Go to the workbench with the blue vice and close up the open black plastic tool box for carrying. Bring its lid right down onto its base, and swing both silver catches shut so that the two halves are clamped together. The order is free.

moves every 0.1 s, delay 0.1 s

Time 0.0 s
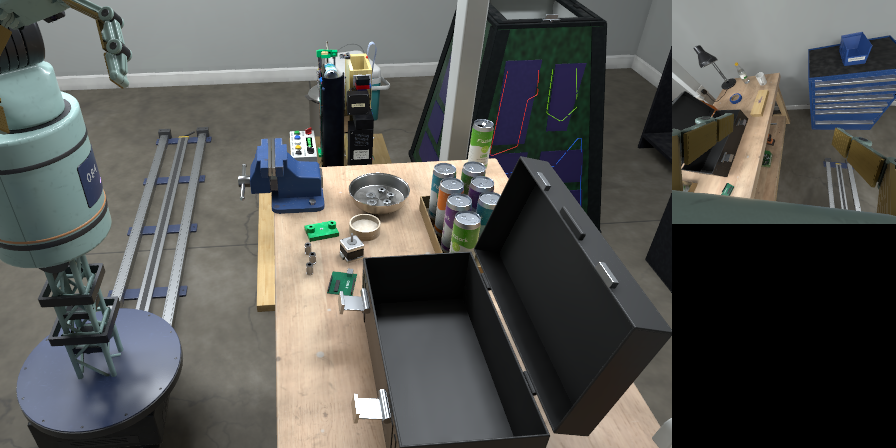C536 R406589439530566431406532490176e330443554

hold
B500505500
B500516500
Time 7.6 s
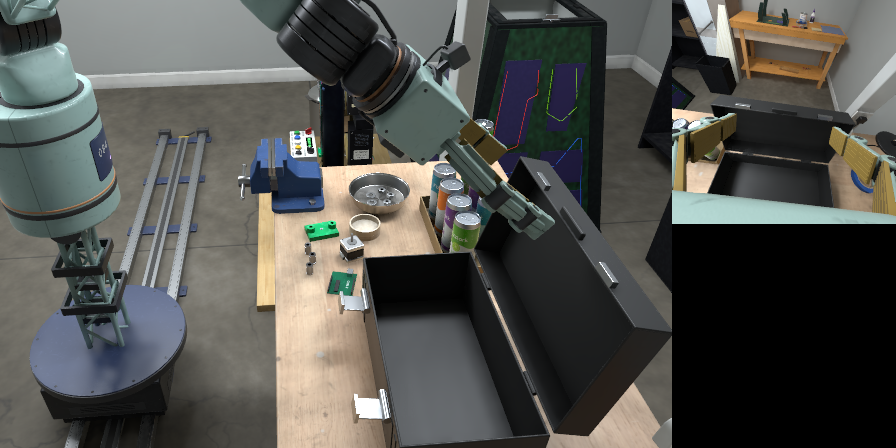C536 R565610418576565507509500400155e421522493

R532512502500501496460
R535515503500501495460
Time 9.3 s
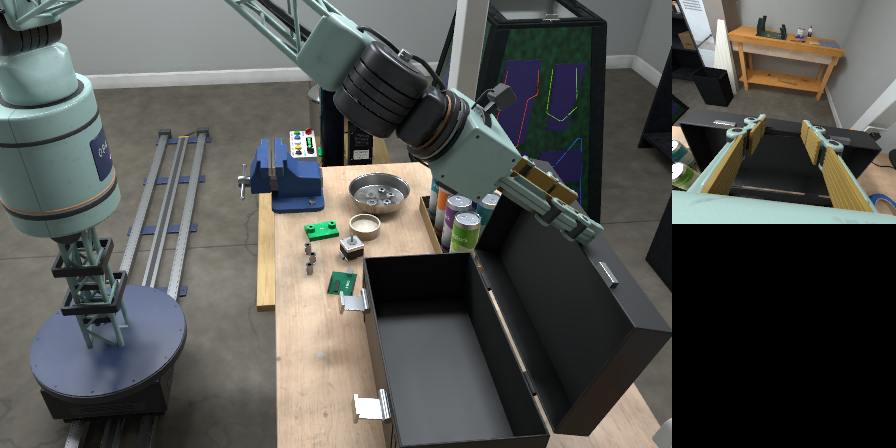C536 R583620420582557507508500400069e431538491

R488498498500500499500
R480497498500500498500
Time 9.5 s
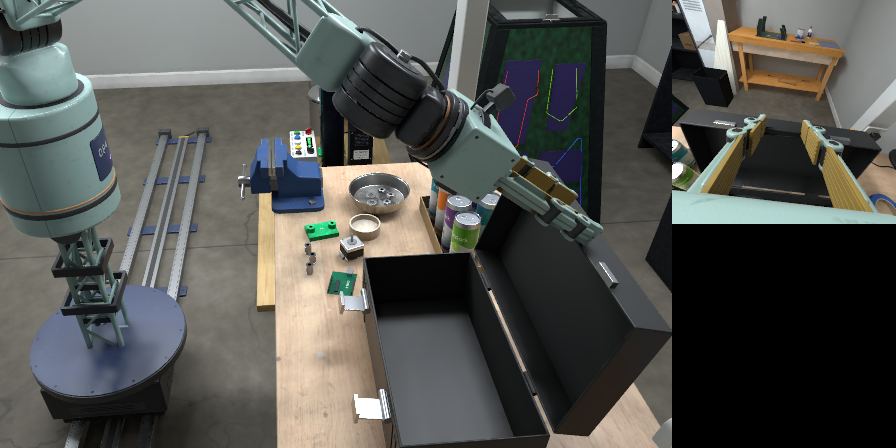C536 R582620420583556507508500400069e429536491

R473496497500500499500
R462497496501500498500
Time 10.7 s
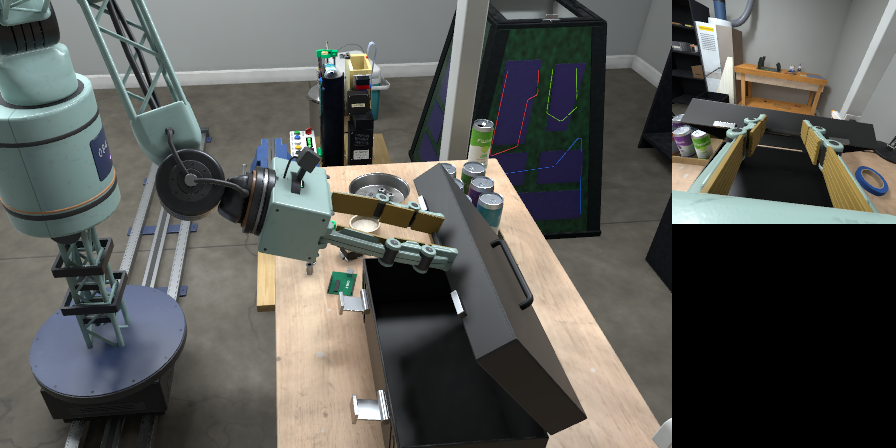C536 R530632415596529506507499400069e402524476

R471538497502499495500
R474542498501499494500
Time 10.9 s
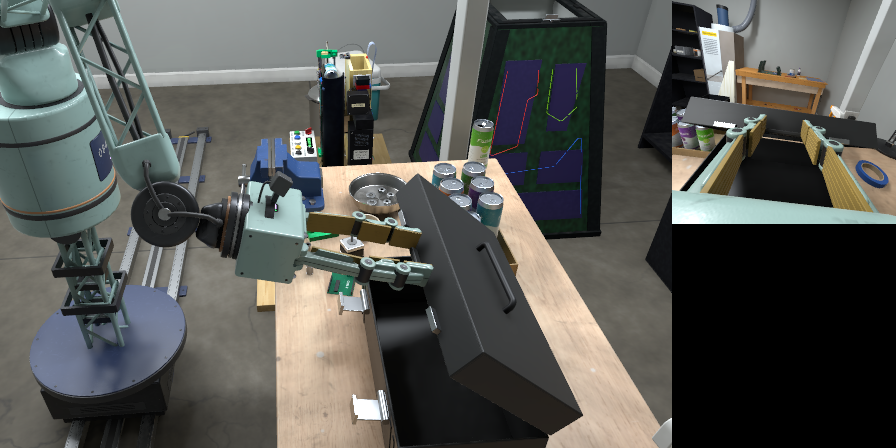C536 R523639415597525507507499400069e400529471

R478543498501499493500
R483540498502499494500
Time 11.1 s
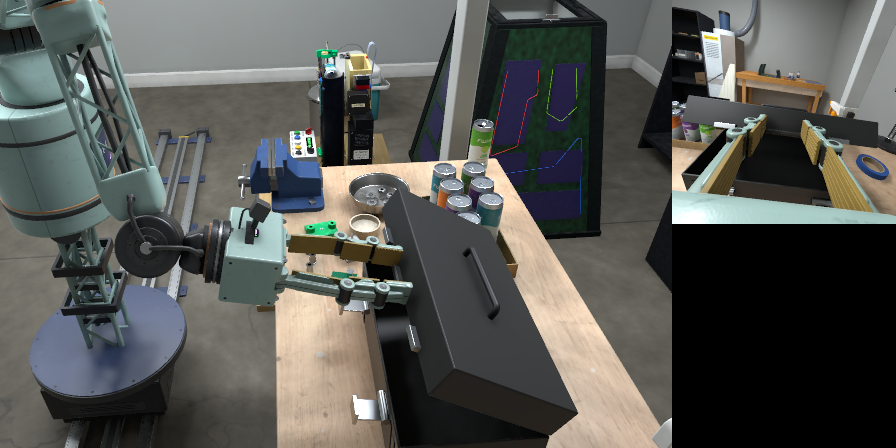C536 R518648414598520507507499400069e399538465

R488536499502499495500
R492530500501499495500
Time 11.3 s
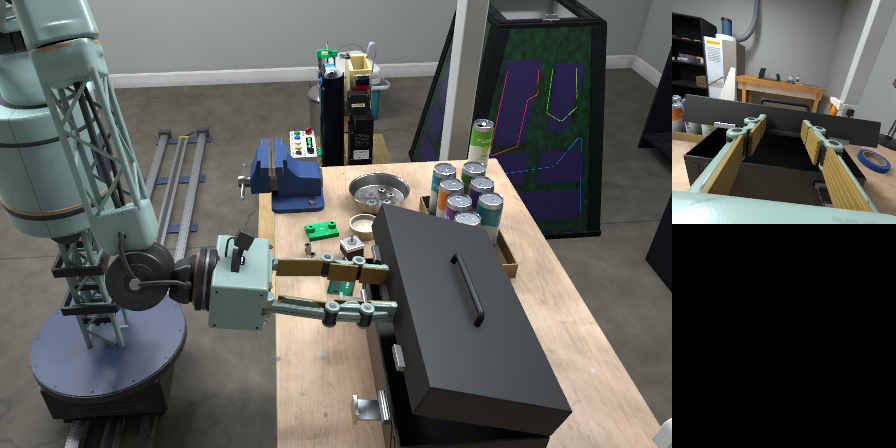C536 R514657414599515507508499400069e399546461

R495525500501499496500
R497520500501499497500
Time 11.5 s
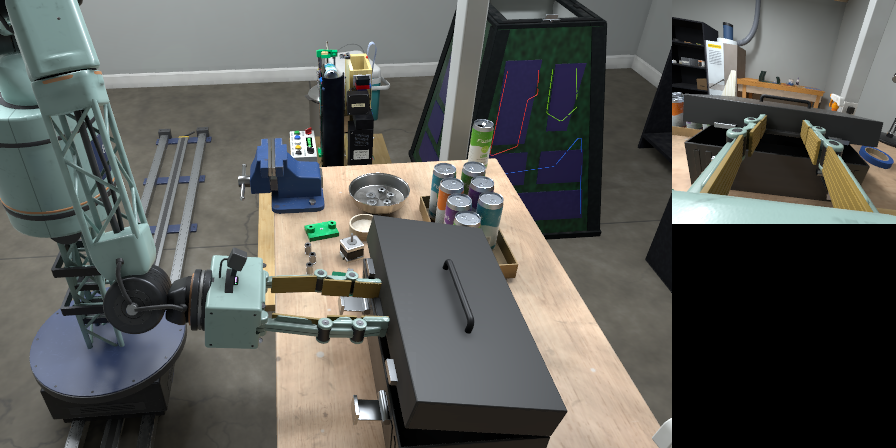C536 R512663414599512507508499400069e399552458

R498515500
R499511500501500499500
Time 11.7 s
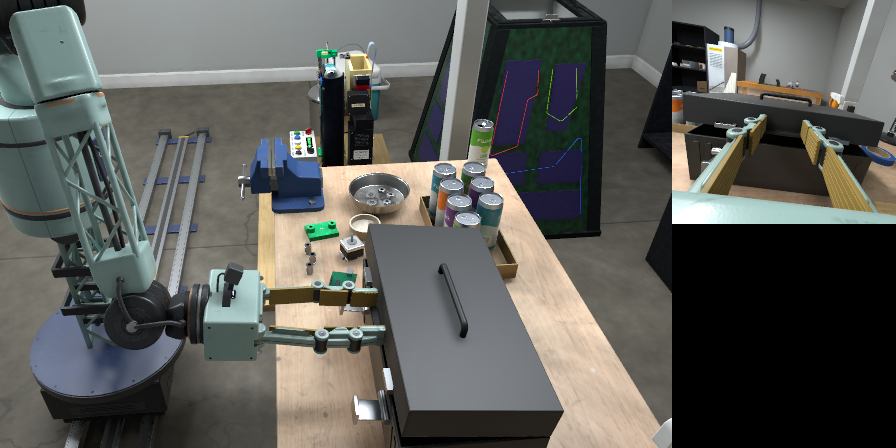C536 R512667414599510508508499400069e399556457

R500508500501500499500
R500506500501500499500
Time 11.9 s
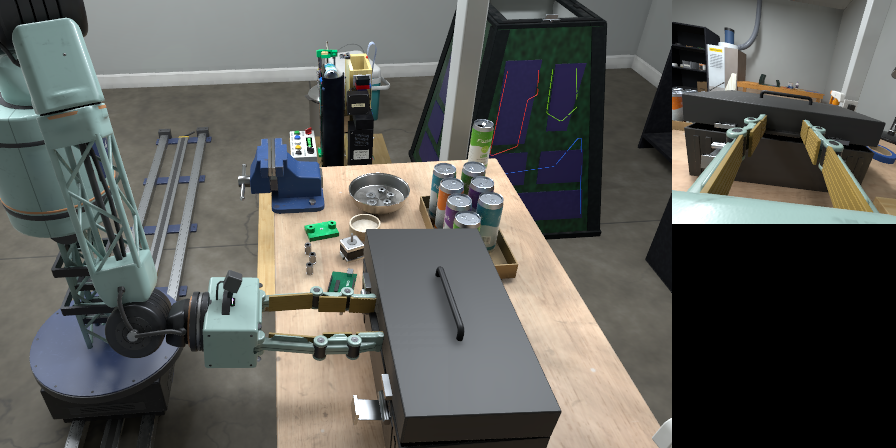C536 R512669414599509508508499400069e399558457

R501505500
R501503500
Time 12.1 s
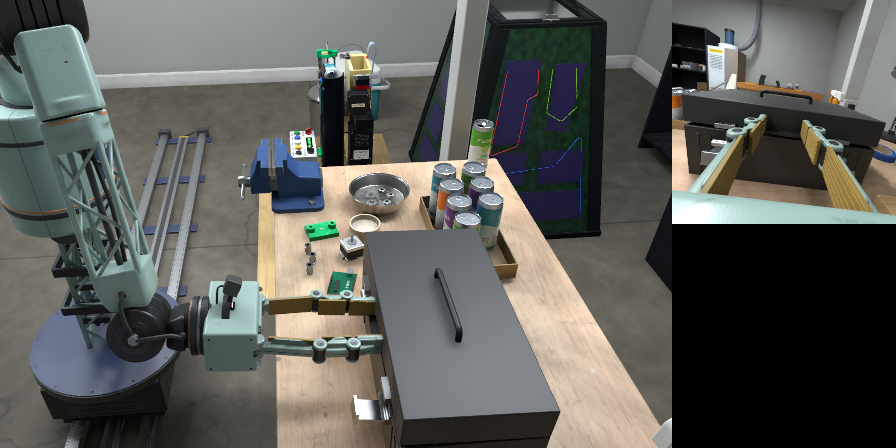C536 R511671414599508508508499400069e400560456

R501502500
R501501500
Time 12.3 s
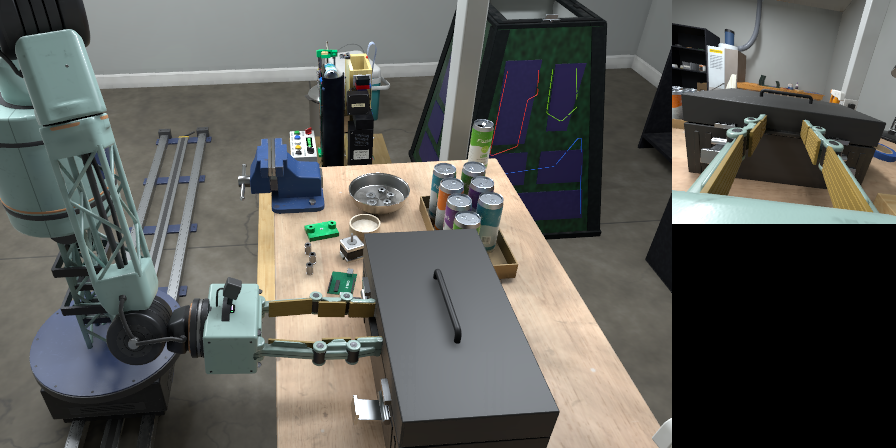C536 R511671414599508508508499400069e400560456

R501501500501499499500
R501502500
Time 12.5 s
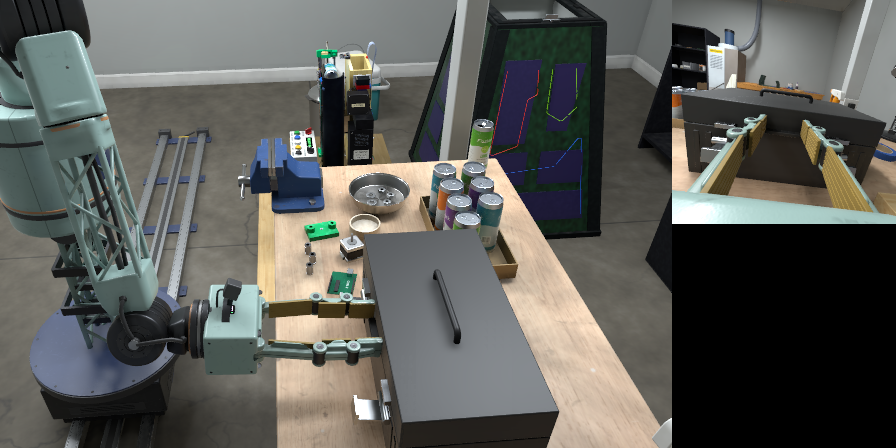C536 R511672414599508508508500400069e400561455

hold
R501503501
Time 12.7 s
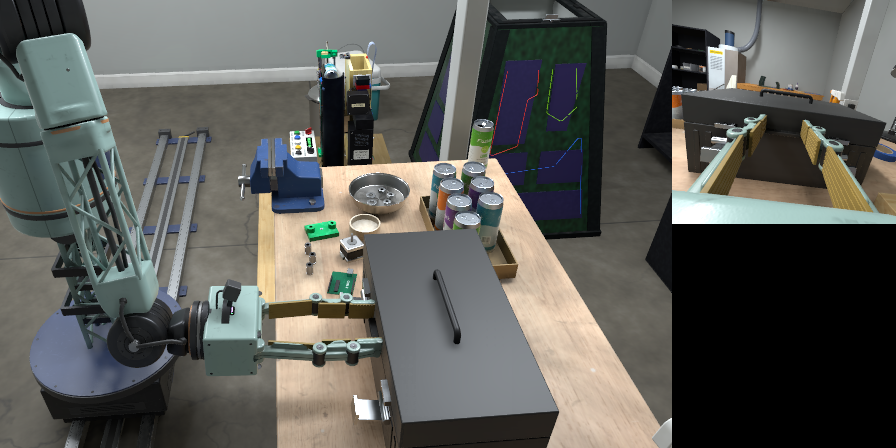C536 R511672414599507508508500400069e400562455

R501504501
R501505501
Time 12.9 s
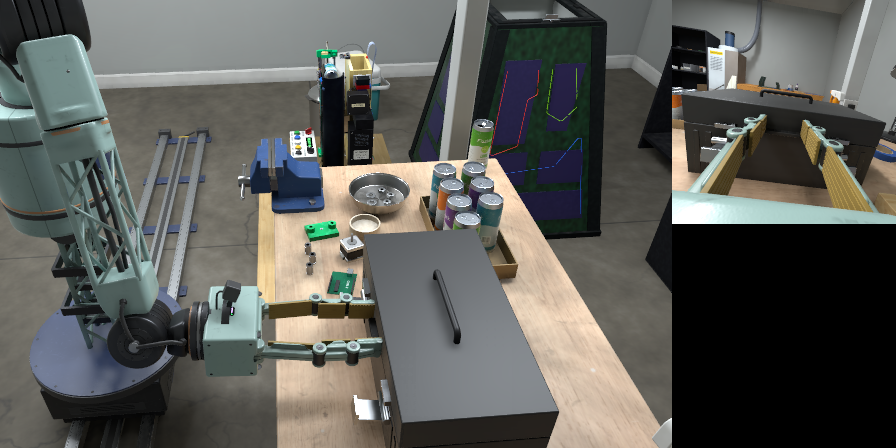C536 R511672414599507508508500400069e400562455

R501506500
hold
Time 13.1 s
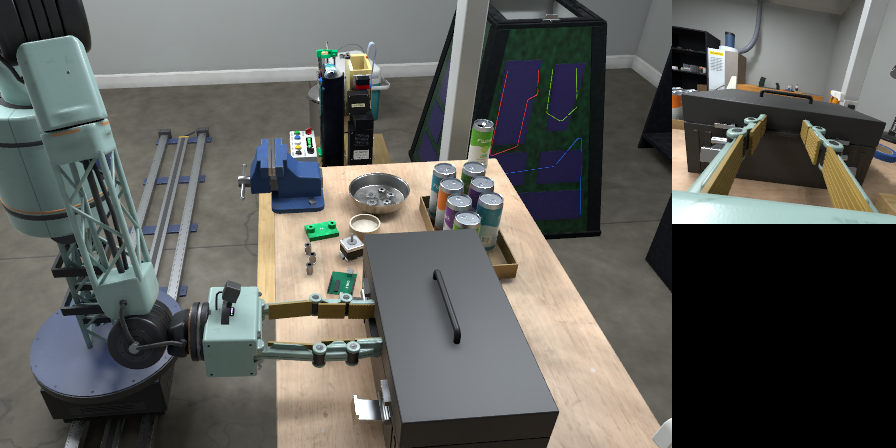C536 R511672414600506508508500400069e400563455

hold
R501501500500500500500
hold
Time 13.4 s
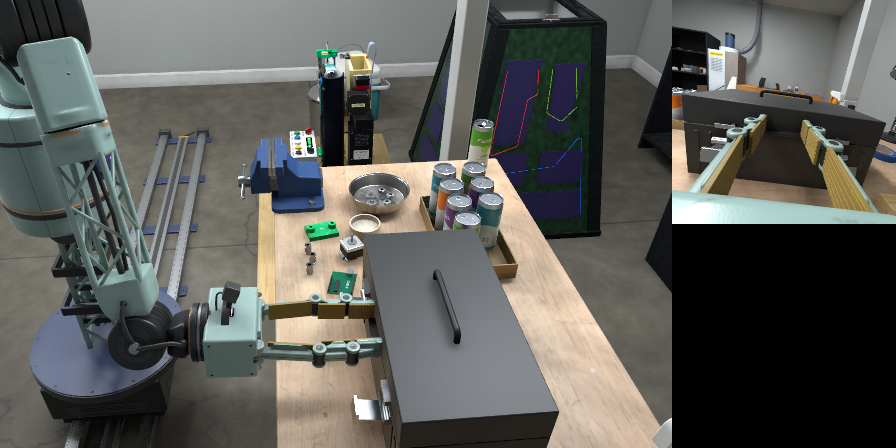C536 R511672414600506508508500400069e400563455

hold
hold
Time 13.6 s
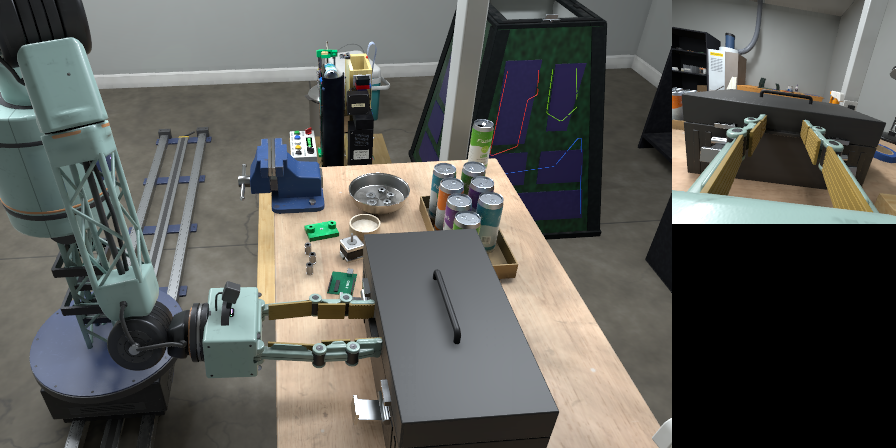C536 R511672414600506508508500400069e400563455

R500500500
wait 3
R500500500500500500517
hold
hold
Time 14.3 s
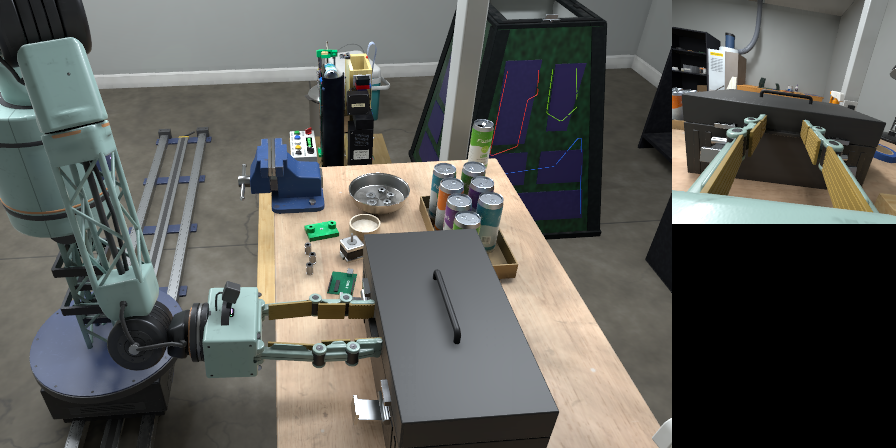C536 R511672414600506508508500400069e400563455

hold
hold
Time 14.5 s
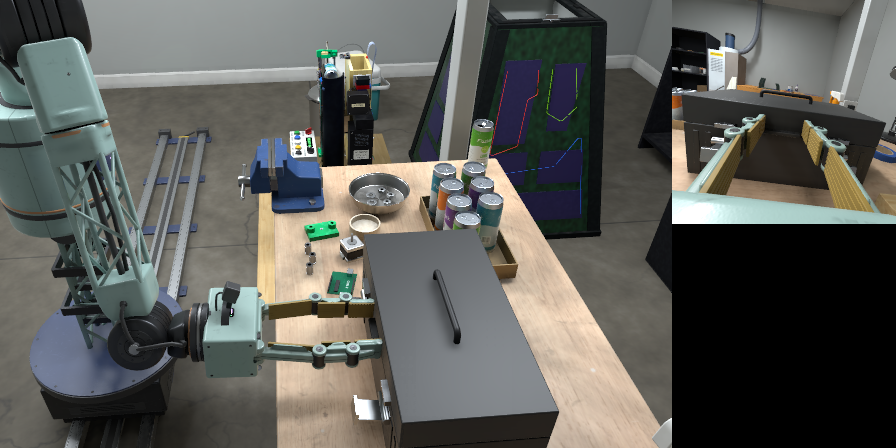C536 R511672414600506508508500400086e400563455

hold
R499501500500500500510
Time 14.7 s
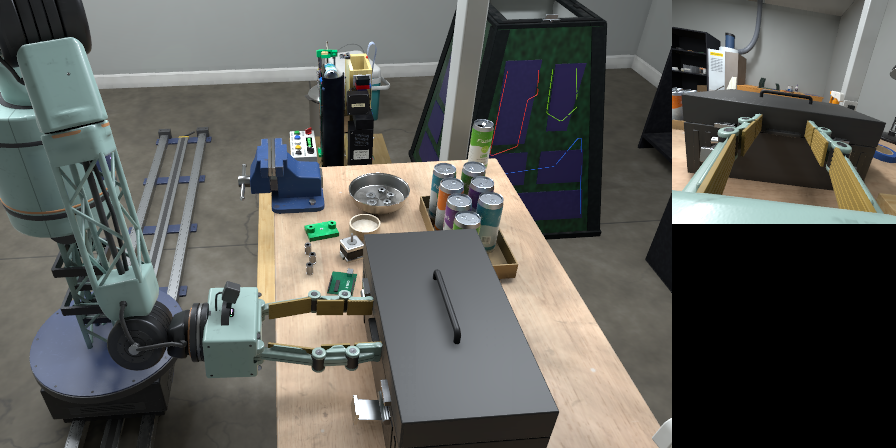C536 R511672414600506508508500400086e400563455

R495502500500500501500
R488501501502500502500
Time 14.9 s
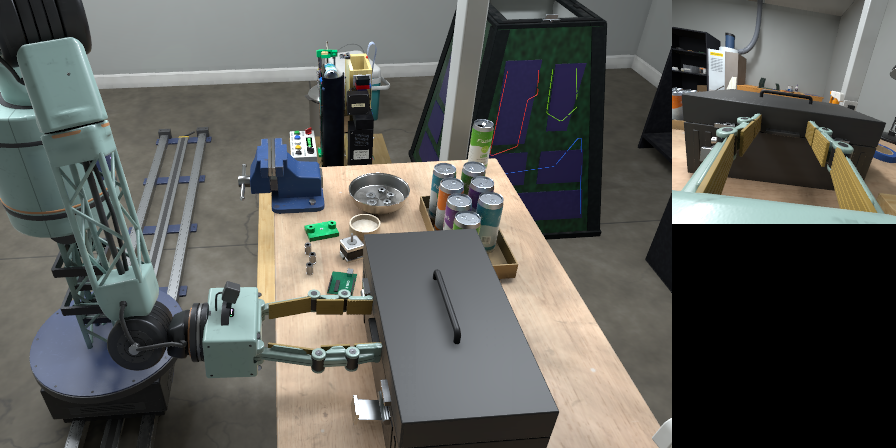C536 R511672414600506508508500400096e399562455

R478495503507502504500
R471489506514505506540
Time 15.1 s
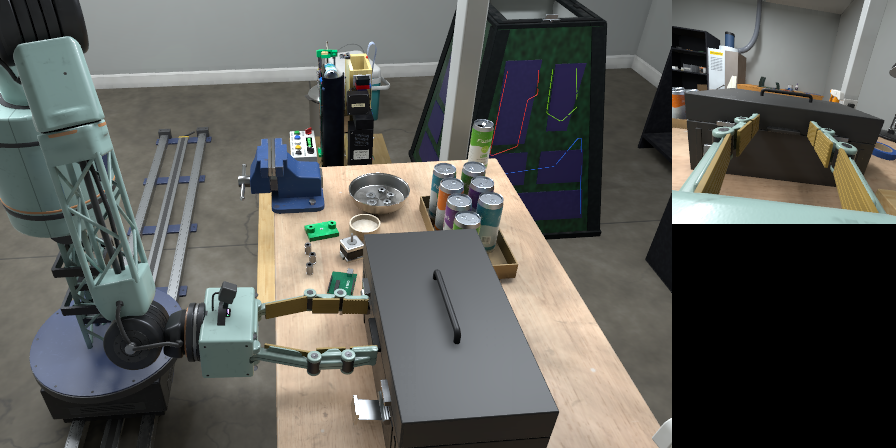C536 R508672414599507507507502400096e397559455

R470484513524508509540
R475484519531510512540
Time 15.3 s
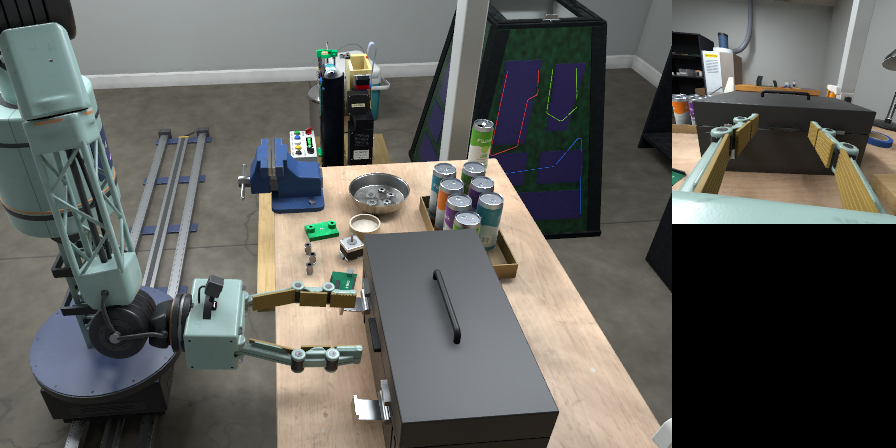C536 R501669416599511503501515401112e394549457

R483486522534511514531
R491489523534511514500
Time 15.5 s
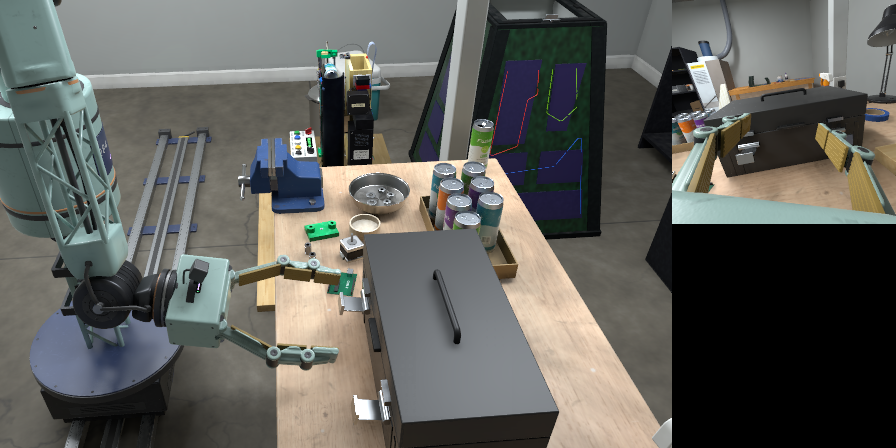C536 R496666420598519498491539408140e392537462

R497493523534510514500
R500496522533510514500
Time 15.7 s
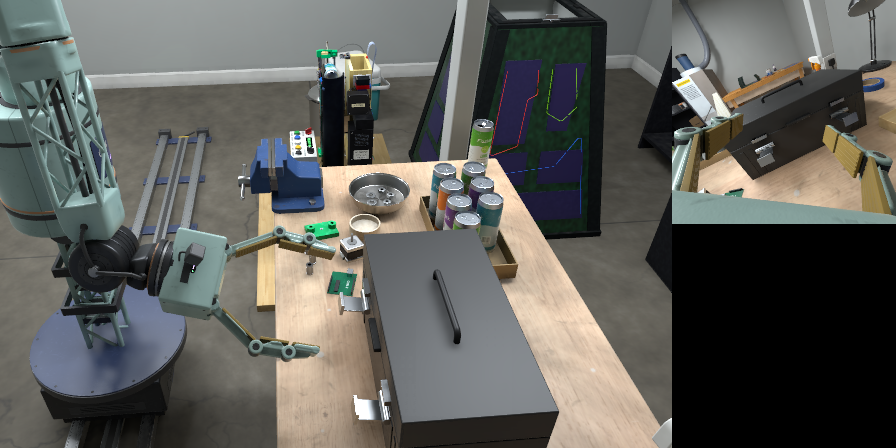C536 R494664425596529495478559422150e393528467

R504499520531509514500
R507501519529509513500
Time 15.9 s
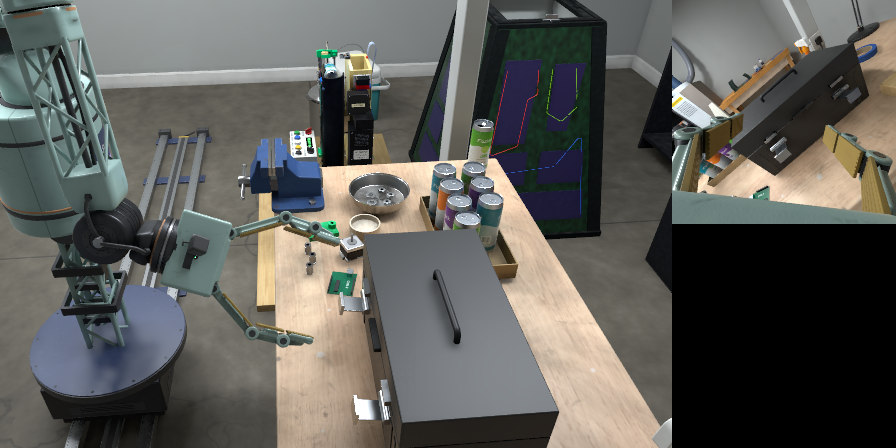C536 R494664430592538496467574441150e394521473

R510504517527509512500
R513506516525508511500
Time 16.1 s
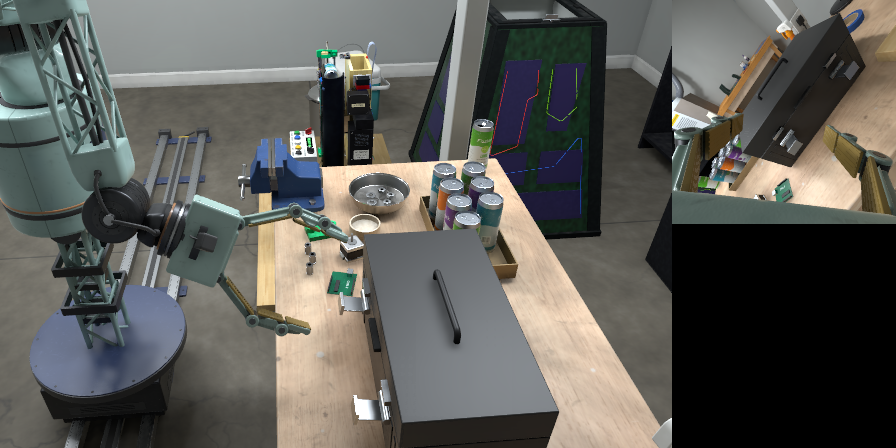C536 R496664433589545498459580456150e395518475

R515509514523508510500
R521515513518506508500
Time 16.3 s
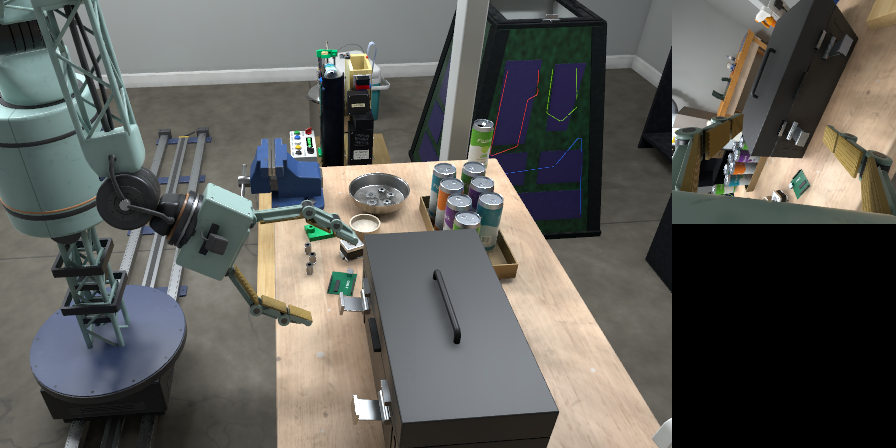C536 R499666437585553503449584479150e399516479

R528520511512504505500
R529520508506502503500
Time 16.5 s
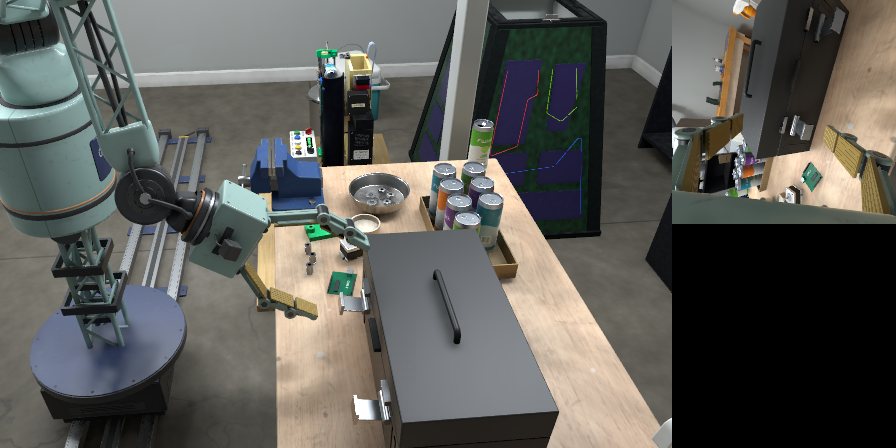C536 R504669440582556506444583492150e403519480

R523515504
R515502502
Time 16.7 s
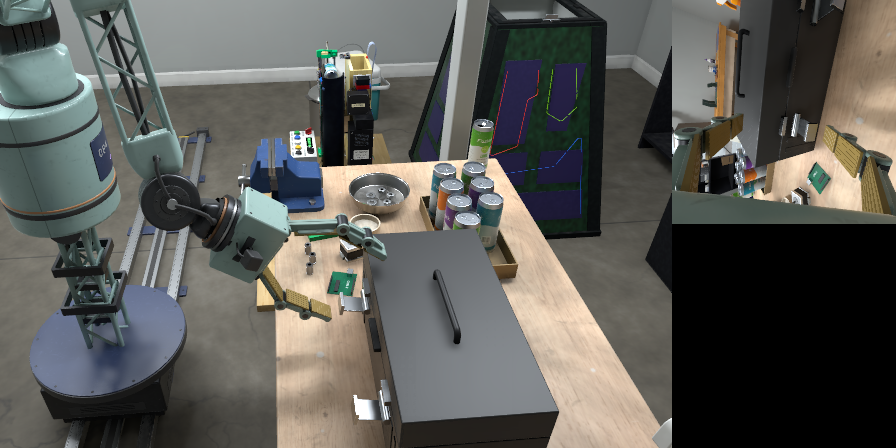C536 R511673441581558508443582496150e407522480

R509492500499501500475
R504485500
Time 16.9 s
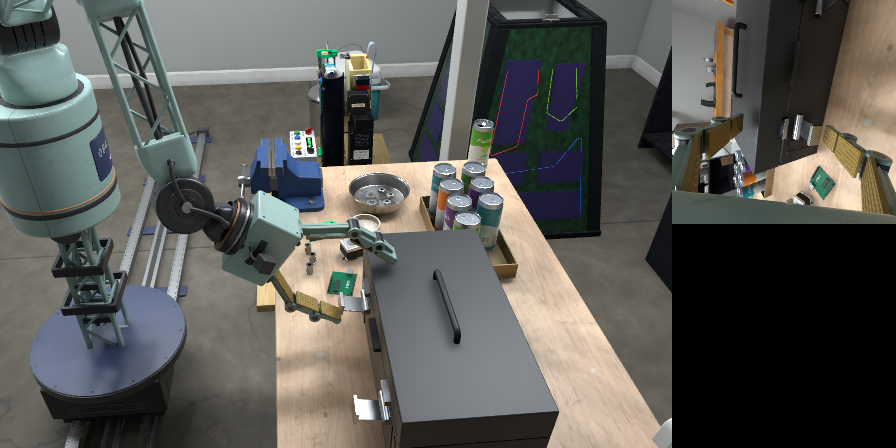C536 R513674441581558508443582496150e408522482

R499486500499500500460
R497491500500500499460
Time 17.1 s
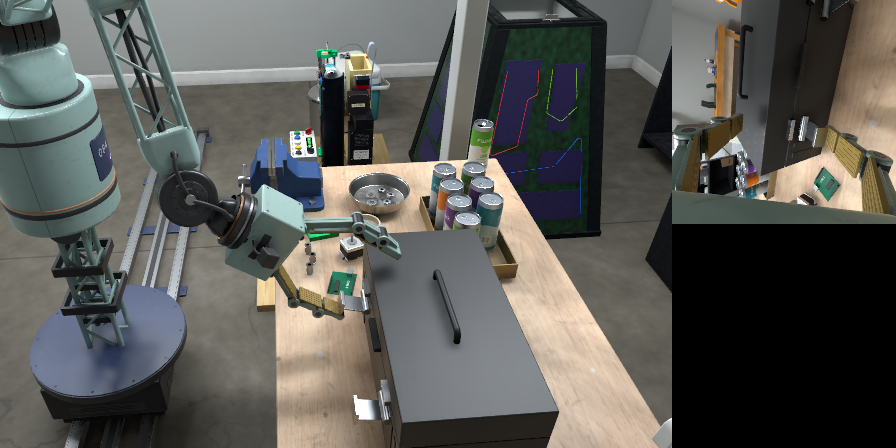C536 R513670441581558507442581496143e407519483

R495493500500500499460
R493495500500499499460
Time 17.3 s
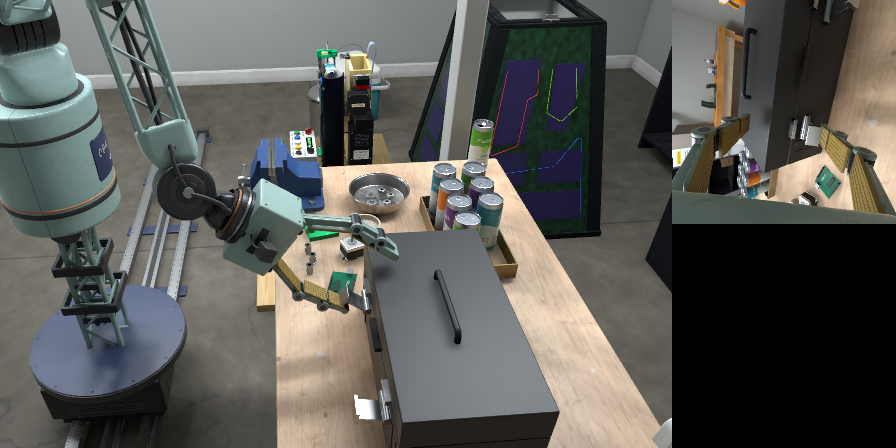C536 R513669441581558507442582496114e406518483

R493497500500499499460
R495498499500500500460
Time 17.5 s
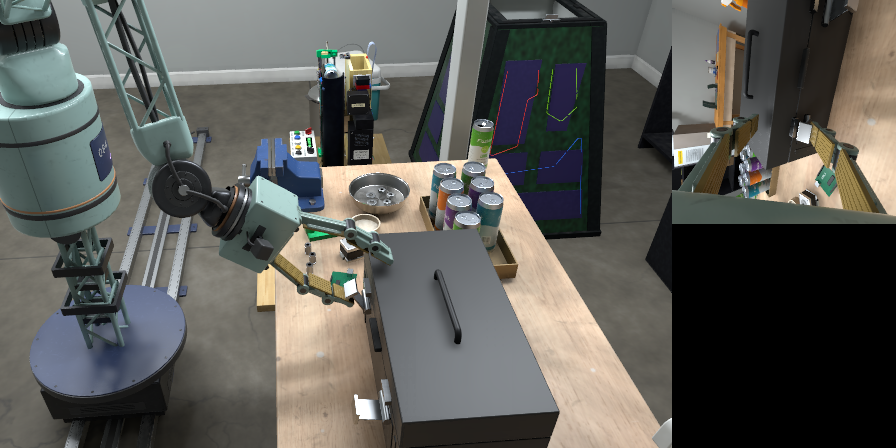C536 R511668441582557507443582495085e405517483

R498499499500500500464
hold
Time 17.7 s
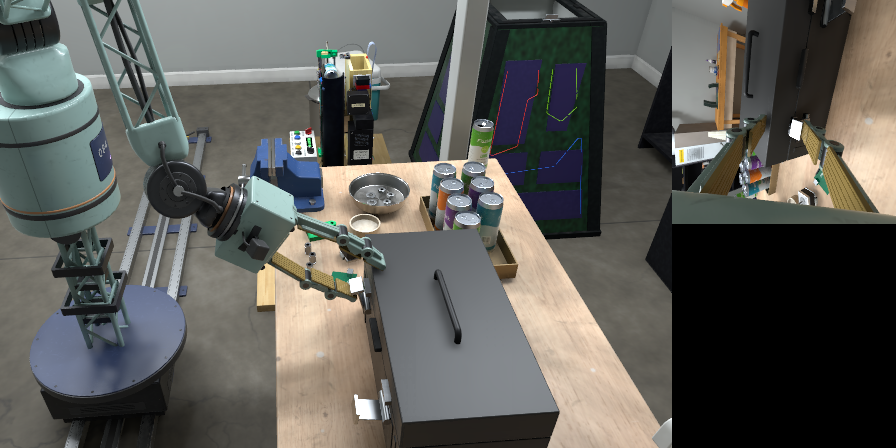C536 R511667441582557507443582495065e405517483

hold
hold
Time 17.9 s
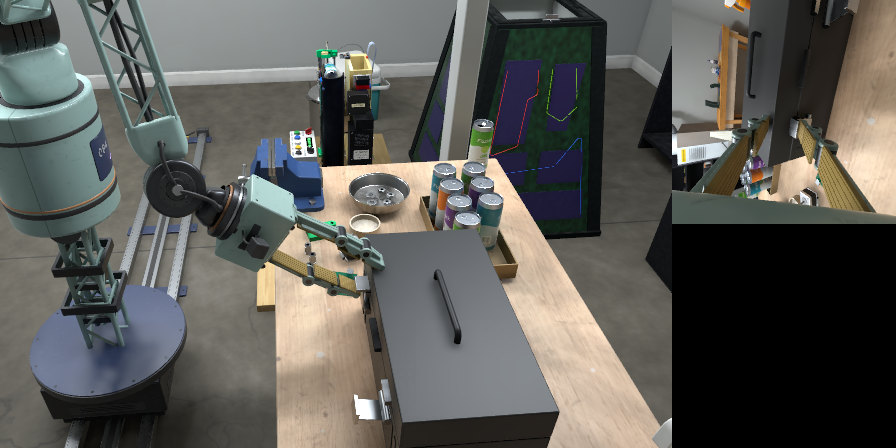C536 R511666441583556507444583495058e405517482

hold
hold
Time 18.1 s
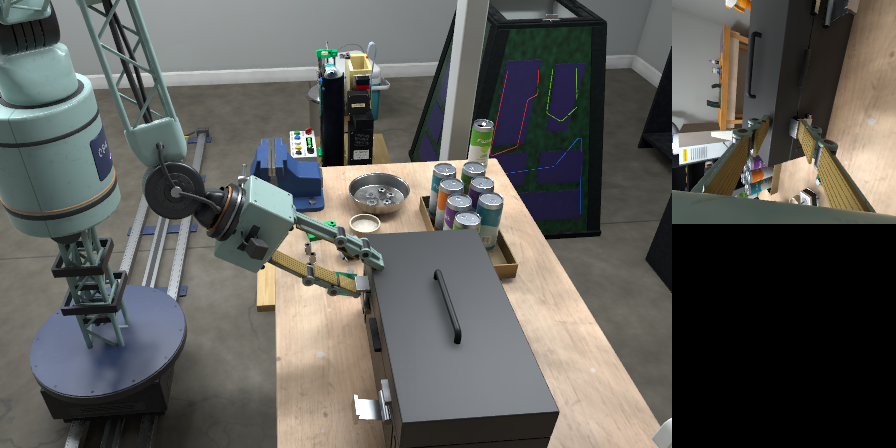C536 R511666441583556507445583495057e405518482

R500500500500500500500
hold
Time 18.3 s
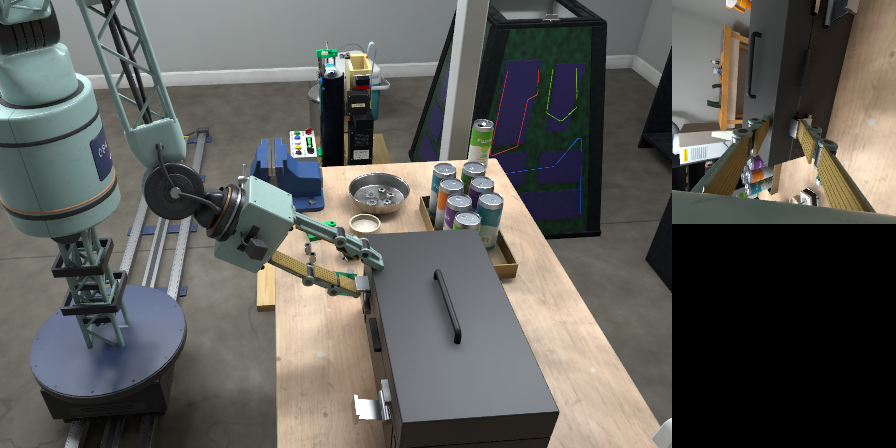C536 R511666441583555507445583495057e405518482

hold
hold
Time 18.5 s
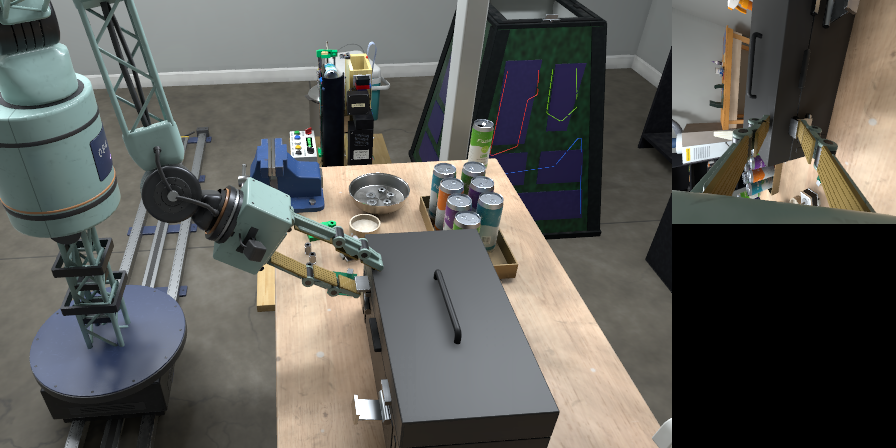C536 R510667441584554507446584496057e404518482

R500500500500500500500
hold
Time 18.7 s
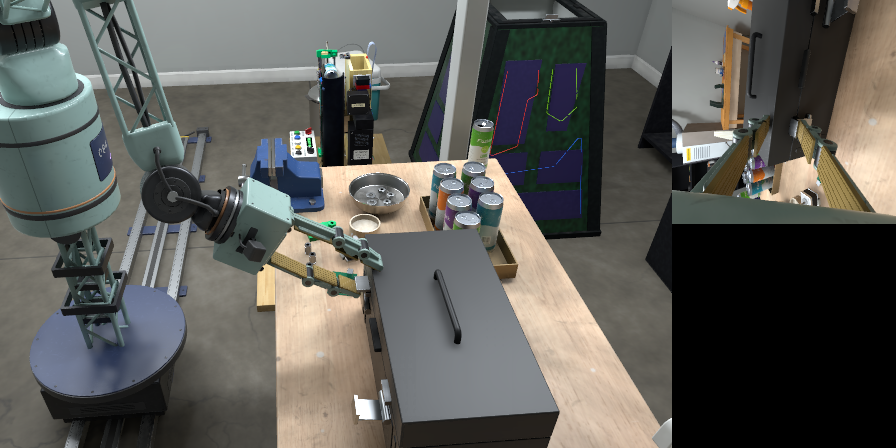C536 R510667441584554507446584496056e404519481

hold
hold
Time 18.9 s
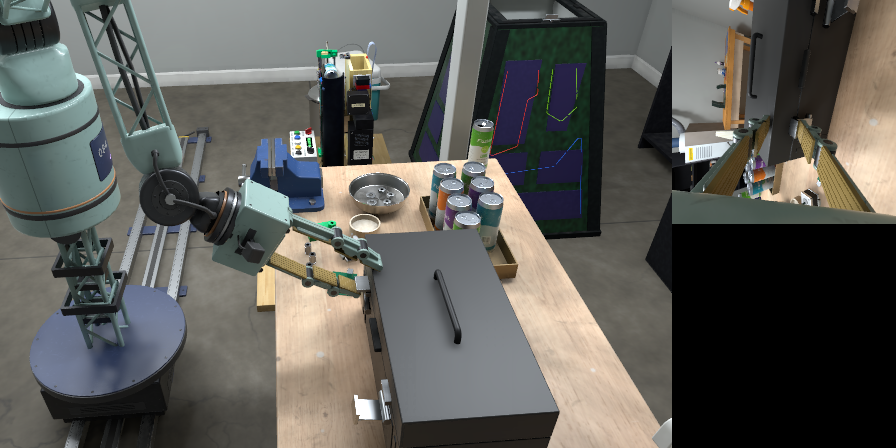C536 R510667441585553507448585496056e404519481

R501500500500500502517
hold
hold
